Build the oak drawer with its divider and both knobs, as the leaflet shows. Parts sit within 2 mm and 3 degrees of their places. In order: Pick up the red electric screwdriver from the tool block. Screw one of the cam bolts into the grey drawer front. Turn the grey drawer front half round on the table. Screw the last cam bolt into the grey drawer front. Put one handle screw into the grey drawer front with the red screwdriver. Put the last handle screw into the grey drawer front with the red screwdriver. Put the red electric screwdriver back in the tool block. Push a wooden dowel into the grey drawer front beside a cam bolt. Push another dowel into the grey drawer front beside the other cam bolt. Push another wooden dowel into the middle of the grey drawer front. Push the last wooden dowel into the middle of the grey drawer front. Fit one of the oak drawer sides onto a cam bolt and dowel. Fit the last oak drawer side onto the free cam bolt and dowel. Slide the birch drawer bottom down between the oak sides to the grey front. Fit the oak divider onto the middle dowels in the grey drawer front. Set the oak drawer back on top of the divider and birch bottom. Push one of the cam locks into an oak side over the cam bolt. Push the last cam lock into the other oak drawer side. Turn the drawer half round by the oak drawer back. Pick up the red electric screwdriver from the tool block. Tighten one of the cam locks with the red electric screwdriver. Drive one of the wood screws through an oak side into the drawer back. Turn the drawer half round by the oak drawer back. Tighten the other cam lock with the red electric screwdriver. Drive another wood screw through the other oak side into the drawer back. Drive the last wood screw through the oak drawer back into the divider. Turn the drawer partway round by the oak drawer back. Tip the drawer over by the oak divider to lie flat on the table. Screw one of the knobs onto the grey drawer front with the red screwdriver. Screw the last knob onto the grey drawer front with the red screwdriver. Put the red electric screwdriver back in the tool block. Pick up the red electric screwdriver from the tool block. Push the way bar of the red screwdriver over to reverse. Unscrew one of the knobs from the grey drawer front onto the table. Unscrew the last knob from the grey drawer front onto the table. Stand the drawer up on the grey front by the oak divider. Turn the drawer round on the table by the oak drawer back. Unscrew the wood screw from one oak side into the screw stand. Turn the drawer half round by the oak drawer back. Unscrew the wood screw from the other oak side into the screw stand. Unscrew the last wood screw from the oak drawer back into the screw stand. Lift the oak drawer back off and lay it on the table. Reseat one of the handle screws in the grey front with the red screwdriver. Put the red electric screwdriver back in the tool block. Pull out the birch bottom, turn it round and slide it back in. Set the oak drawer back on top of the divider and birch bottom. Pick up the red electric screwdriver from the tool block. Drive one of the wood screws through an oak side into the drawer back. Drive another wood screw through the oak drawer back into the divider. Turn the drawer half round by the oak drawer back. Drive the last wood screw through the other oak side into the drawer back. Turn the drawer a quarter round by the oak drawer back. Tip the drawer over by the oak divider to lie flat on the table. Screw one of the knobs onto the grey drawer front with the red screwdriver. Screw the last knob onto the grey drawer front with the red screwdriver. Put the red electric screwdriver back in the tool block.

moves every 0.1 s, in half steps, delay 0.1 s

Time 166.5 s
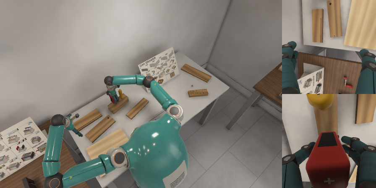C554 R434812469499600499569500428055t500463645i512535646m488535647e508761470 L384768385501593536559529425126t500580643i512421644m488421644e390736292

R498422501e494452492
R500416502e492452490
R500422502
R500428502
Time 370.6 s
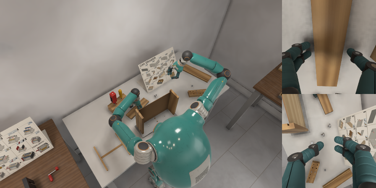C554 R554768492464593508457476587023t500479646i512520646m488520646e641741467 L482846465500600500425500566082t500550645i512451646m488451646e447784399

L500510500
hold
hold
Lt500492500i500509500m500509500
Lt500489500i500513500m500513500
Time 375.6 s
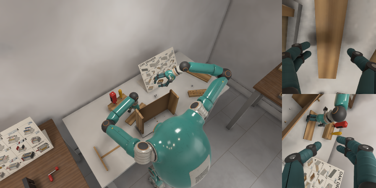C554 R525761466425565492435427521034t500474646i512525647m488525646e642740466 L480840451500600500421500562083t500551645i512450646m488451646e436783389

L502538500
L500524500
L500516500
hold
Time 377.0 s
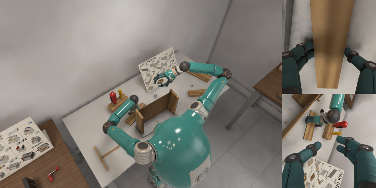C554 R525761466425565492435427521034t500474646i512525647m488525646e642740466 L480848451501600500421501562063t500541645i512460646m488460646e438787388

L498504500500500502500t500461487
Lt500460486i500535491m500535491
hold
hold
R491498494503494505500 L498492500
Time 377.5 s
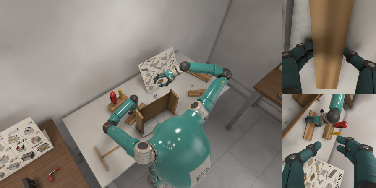C554 R525761466425565492435427521034t500474646i512525647m488525646e642740466 L480848451501600499421501562061t500539645i512460646m488461646e438787389

R481496483506486510500 L498480500
R470494472511474515500 L499456504
R458492461516466520500 L497436503500498498500
R452490458517462523500 L490414508501492496500e488452506
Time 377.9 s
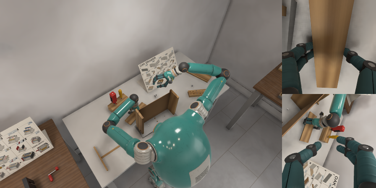C554 R522760463422561487438423511034t500474646i512525647m488525646e639743469 L480844451500600499421500562061t500539645i512461646m488461646e437785389

R454490458515464522500 L485400513499486494500e490444506
R464492469512472517500 L481390520498482491500
R478496480510482511500 L478388522496480489500
R490500491505492505500 L479384520497478487500
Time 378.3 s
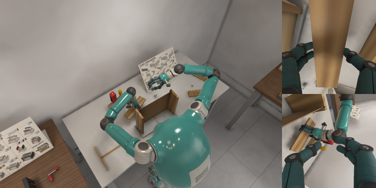C554 R512758454418551473450414487034t500474646i512525647m488525646e629754479 L477823453504600499416504554061t500539645i512461646m488461646e435774390

R497500497 L479382518499476487500e497430503
L482380514499474485500e498418500
L486382509497472485500e501424496
L494384501498468483500e500424490
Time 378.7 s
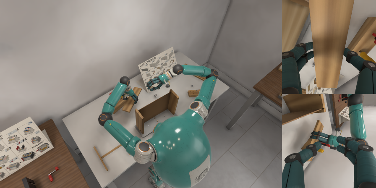C554 R511758453418550472453413483034t500474646i512525647m488525646e627756480 L473798457515599499409514539061t500539645i512461646m488461646e435760391

L504388491496464481500e496432481
L520400474497460479500
L537418455497456477500
L554444435498456475500
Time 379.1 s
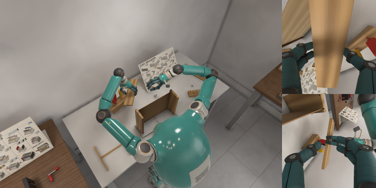C554 R511758453418550472453413483034t500474646i512525647m488525646e628756480 L473776456526596502405526517061t500539645i512461646m488461646e434746388

L568470421496456474500
L571492416495460478500
L568506421496466481500
L553510442497476485500
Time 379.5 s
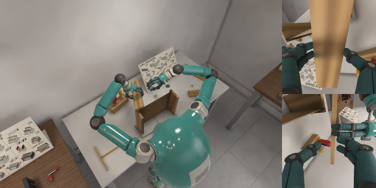C554 R511758453418550472453413484034t500474646i512525647m488525646e628756480 L488766439542590512412543483061t500539645i512461646m488461646e426747376

L533508463498486489500
L516504483
L505502495
hold
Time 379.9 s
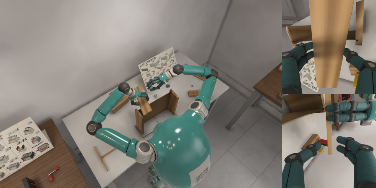C554 R511758453418550472453413484034t500474646i512525647m488525646e628756480 L496767430547587517418550471061t500539645i512461646m488461646e423749370

hold
R491506496t500503499i500498499m500498499
R477514493498500500500t500513496i500491498m500491498
R462522487t500505499i500497500m500497500
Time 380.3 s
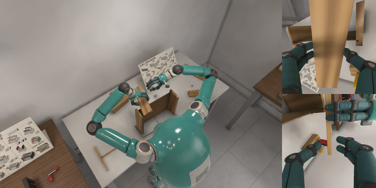C554 R510759453418550472453413484031t500476645i512524646m488524646e627756480 L496767430547587516418550472061t500539645i512461646m488461646e423749370

R452528485498500500500t500513495i500489497m500490497
R451528482t500495502i500502501m500502501
R457526484
R468520488i500506502m500505502
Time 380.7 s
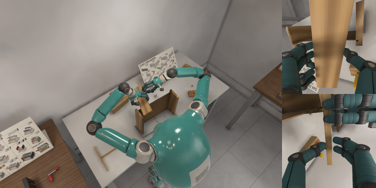C554 R500764449419550471452413485018t500483643i512518645m488518645e616760485 L496768430547587516418550472061t500539645i512461646m488461646e423749370

R479514493
R491506496
hold
hold
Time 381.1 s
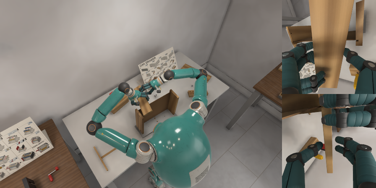C554 R496767448418550471452413485027t500477645i512522647m488521646e610762487 L496768430547587516418550472061t500539645i512461646m488461646e423749370

R500500500
Rt500504500i500496500m500496500
Ri500495500
Rt500505500i500495500m500495500
Rt500504500i500495500m500495500
Rt500504500i500495500m500495500
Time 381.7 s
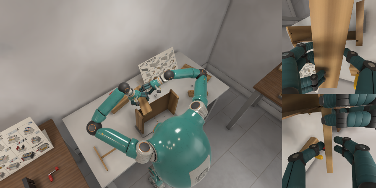C554 R496767448418550471452413485021t500481645i512519647m488519646e610762487 L496768430547587516418550472061t500539645i512461646m488461646e423749370

Rt500504500i500495500m500495500
Rt500505500i500495500m500495500
Rt500501500i500499500m500499500
Rt500517492i500487494m500487494
Rt500532480i500475487m500475487
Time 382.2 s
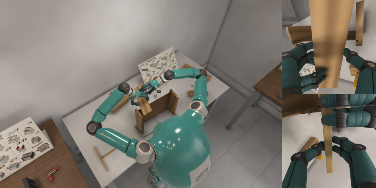C554 R496767448418550471452413485011t500485646i512513647m488513647e610762487 L496768430547587516418550471061t500539645i512461646m488461646e423749370

Rt500541470i500467480m500467480
Rt500539471
Rt500539471i500467480 L500500500500498500500
Rm500467481
hold
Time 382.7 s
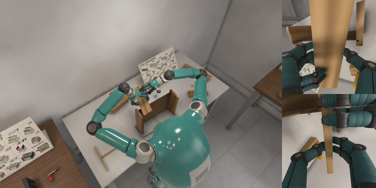C554 R496767448418550471452413485008t500487644i512512646m488512646e610763487 L496768430547586517418550471061t500539645i512461646m488461646e423749370

Lt500469491i500526494m500526494
Lt500489498i500509499m500509499
Lt500501500i500499500m500499500
Lt500502500i500498500m500498500
Lt500503500i500497500m500497500
Lt500503500i500496500m500496500
Lt500510500i500491500m500491500
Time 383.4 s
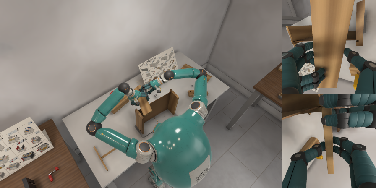C554 R496767448418550471452413485008t500487644i512512646m488512646e610763487 L496768430547586517418550471067t500542645i512458646m488458646e423749370

Lt500508500i500493500m500493500
hold
Lt500501500m500499500
hold
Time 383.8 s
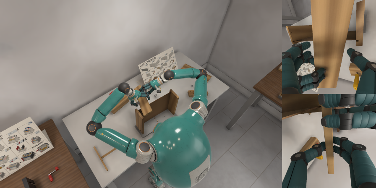C554 R496767448418550471452413484008t500488644i512512646m488513646e610762487 L496768430547587517418550471083t500551645i512451646m488451646e423749370

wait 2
L494488499
Rt500538473m500466480 L487474495
L476456490
L470444489
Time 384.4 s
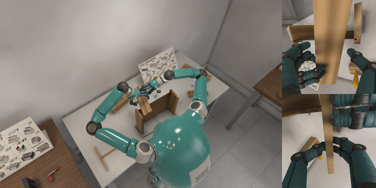C554 R496767448418550471452413484008t500488644i512512646m488512646e610762487 L494764430547587517418550471083t500551645i512451646m488451646e423748369

L473450492
L483466494
L492484498
hold
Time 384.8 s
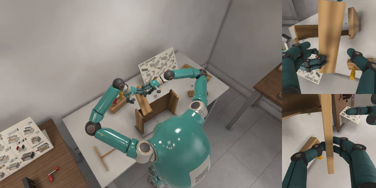C554 R496767448418550471452413484008t500488644i512512646m488512646e610762487 L489755428547587517418550471083t500551645i512451646m488451646e423744367

L500500500
hold
B499500499
B494501492
B483503480
B471505465
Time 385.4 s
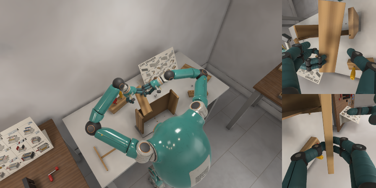C554 R497767448418550472452413485008t500488644i512512646m488512646e612762486 L490755428547587516418550472083t500551645i512451646m488451646e423743367

B459507451
B450509441
B444511433
L499500498 B440512427
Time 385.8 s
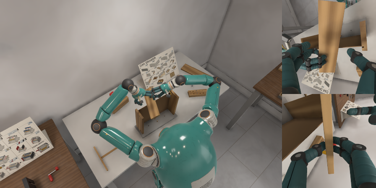C554 R517767440415550483451413492008t500488644i512512646m488512646e635762462 L507754421549587510415550483083t500551645i512451646m488451646e433743370

B439512426
B440512428
B445511433
B451510440
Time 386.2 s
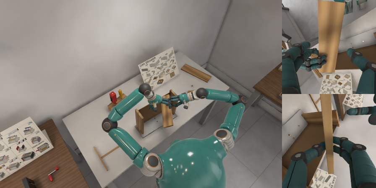C554 R546767421413550502450413502008t500488644i512512646m488512646e666762417 L532754405550587499413550502083t500551645i512451646m488451646e449743372

B460508451
B471505464
B483503479
hold
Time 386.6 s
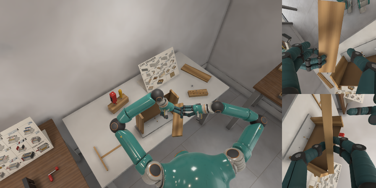C554 R562767406415550514451413509008t500488644i512512646m488512646e682762383 L546754391549587492414550514083t500551645i512451646m488451646e459743371

hold
hold
hold
hold
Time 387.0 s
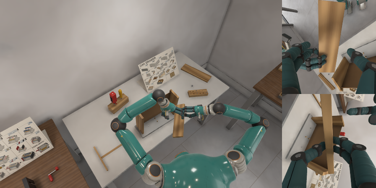C554 R564767405415550516451414511008t500488644i512512646m488512646e682762380 L548755391549587491415550516083t500551645i512451646m488451646e460743371

hold
hold
R499502498505496495500 L497502505498492501500t500497500i500502500m500502500
R497506493512492491500 L491502510495482503500t500489500i500511500m500510500
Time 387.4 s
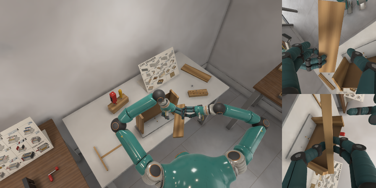C554 R564767404415550516451413511008t500488644i512512646m488512646e682762380 L548754390549587491415550516083t500551645i512451646m488451646e460743371

R495510485525486481500 L485504519493468504500t500488500i500512500m500512500
R493516478537480474500 L481508528490454508500i500512500m500512500
R491518475542474469500 L477508536488444509500t500492500i500512500m500512500
R491520475542472469500 L475508537486442509500t500489500i500512500m500512500
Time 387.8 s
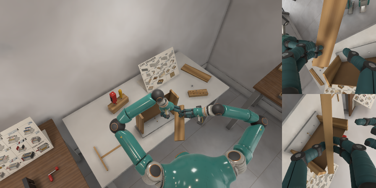C554 R563769401420558517440421490008t500488644i512512646m488512646e679760383 L545755394547588497412547493061t500540645i512461646m488461646e458742369

R492520473544470469500 L475508537486442509500t500489500i500512500m500512500
R491522475542468471500 L475510535488442509500t500489500i500512500m500512500e498476489
R491522475542466471500t500537474i500466480m500466479 L477508538488442509500t500489500i500512500m500512500
R491522477541464473500 L477508538486442509500t500490500i500505500m500505500
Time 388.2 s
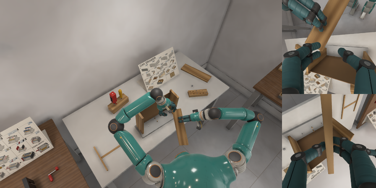C554 R561774396430568521431442457008t500488644i512512646m488512646e673757388 L540757401541591505419539457039t500529645i512474647m488473647e457738366

R490522479541462473500 L477508538485442511500t500496500i500505500m500505500
R490522481541462475500 L477510536488442509500t500501500i500501500m500501500
R490522483540460477500 L477510536488442509500t500494498i500507498m500507498
R489522485538460476500 L477508536488444509500t500497500i500501500m500501500
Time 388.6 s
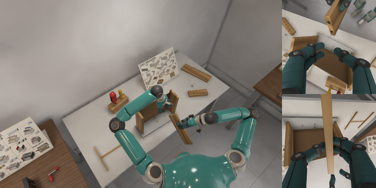C554 R559780391439575527440479423008t500487644i512512646m488512646e665754393 L534759411529595512448526419021t500520645i512482647m488482647e459735367

R489522487538460476500 L477508538485444511500t500492498i500506498m500506498
R488522489538460476500 L477508538488442509500t500501501i500498501m500499501e524482510
R486524491538458476500e465504517 L477510538488442509500e524482510
R485524494540458477500e442578528 L477508538488442509500m500497501
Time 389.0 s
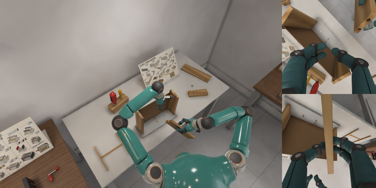C554 R557785389444577531466513407008t500487644i512512646m488512646e659753396 L529762419517598511485514402011t500515644i512486645m488486646e464732369

R484526496540458477500e413660531 L476512540485442511500
R485522503538460478500e395688510 L476508540487442511500
R485524505540462477500e400662487 L477510538488444509500
R484524507542462477500e423618476 L480506532490450508500
